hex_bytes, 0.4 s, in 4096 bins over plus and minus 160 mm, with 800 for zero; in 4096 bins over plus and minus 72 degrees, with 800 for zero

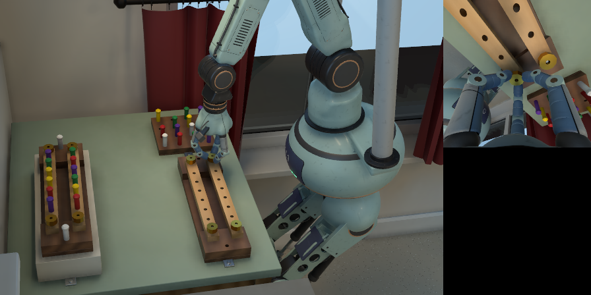R 34 1088 1458, 0 100 0, -61 0 79, 17, tips 0 -18 145, 13 10 144, -12 10 144. Base. Camera 1155, 3 59 81, 100 -5 0

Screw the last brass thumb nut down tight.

8047F7802802801838FAF80D8097F081B7FF80B7F27EC7F7800800800
